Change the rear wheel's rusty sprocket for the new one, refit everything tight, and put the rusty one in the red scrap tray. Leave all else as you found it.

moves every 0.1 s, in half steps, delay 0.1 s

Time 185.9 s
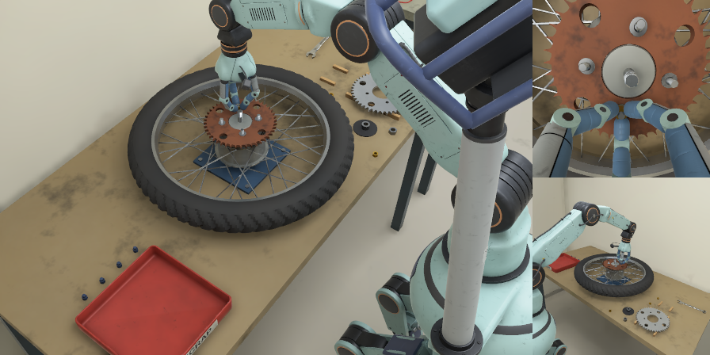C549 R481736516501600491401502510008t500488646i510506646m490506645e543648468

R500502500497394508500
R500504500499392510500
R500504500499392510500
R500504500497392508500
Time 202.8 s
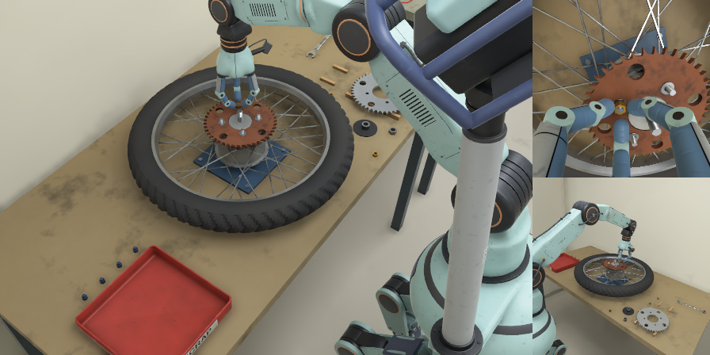C549 R481732516501600490496491401018t500483647i515508646m485509647e544647468

R500500500501614490500
R500500500501614490500
R500500500503614490500
R500500500503614490500
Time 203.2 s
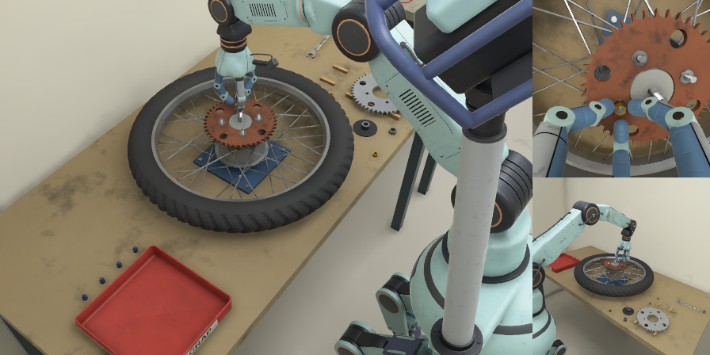C549 R481732516502600490421495439019t500483647i515508646m485509647e544647468

R500500500503614492500
R500500500503614492500
R500500500501614490500
R500500500501614490500
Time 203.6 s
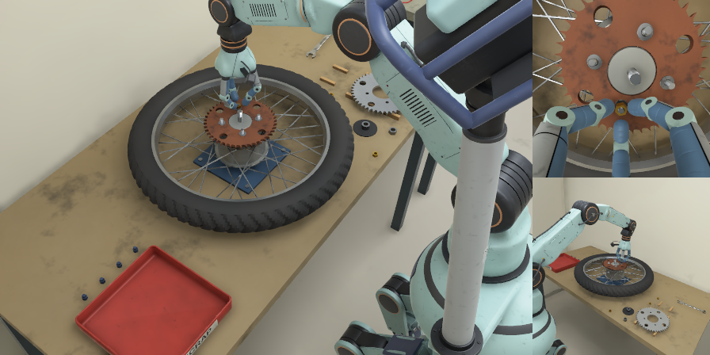C549 R481732516501600491402503520019t500483647i515508646m485509647e544646468

R500500500501616490500
R500500500503616490500
R500500500503614490500
R500500500503614492500
